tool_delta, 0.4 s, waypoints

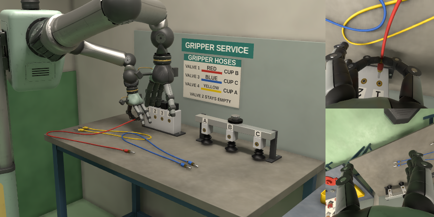R -1 334 1294, 0 100 0, -45 0 89, 126, tips 0 -75 145, 23 74 147, 0 74 147, -23 74 147. L -135 579 1954, 12 99 -5, -71 12 70, 2, tips 0 15 129, 23 -78 145, 0 -5 131, -23 -78 145. Base. Camera 645, 0 25 97, 100 0 0

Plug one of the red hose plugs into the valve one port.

R501500500500500500500t500500500i500500500m500500500r500500500 L496501500500500500498t500490494m500515490r500500500
